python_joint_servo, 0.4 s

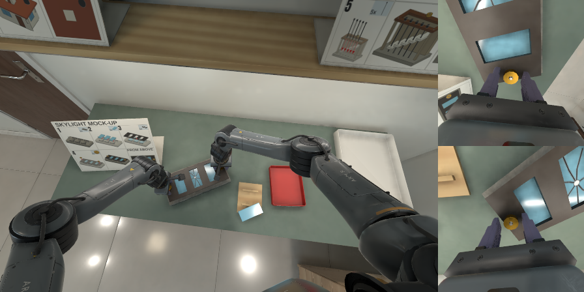R joints 49 17 -84 57 -61 -28 141, 468 -128 78, 0 0 -100, 36 93 0, 46. L joints 65 15 -119 64 -48 -7 -149, 462 142 78, 0 0 -100, -93 36 0, 46. Torso joints 668. Base. Camera 215 -21 977, 37 -14 -92, -36 -93 0
right.servo_j([0.851, 0.296, -1.459, 0.991, -1.060, -0.488, 2.469])
right.gripper.move(0.046)
left.servo_j([1.132, 0.269, -2.074, 1.111, -0.845, -0.128, -2.609])
left.gripper.move(0.046)
torso.move(0.668)
base.move(0.000, 0.000, 0.000)

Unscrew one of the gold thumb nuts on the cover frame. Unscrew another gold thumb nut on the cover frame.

right.servo_j([0.850, 0.294, -1.460, 0.986, -1.056, -0.487, 2.466])
right.gripper.move(0.019)
left.servo_j([1.133, 0.271, -2.074, 1.114, -0.844, -0.129, -2.609])
left.gripper.move(0.018)
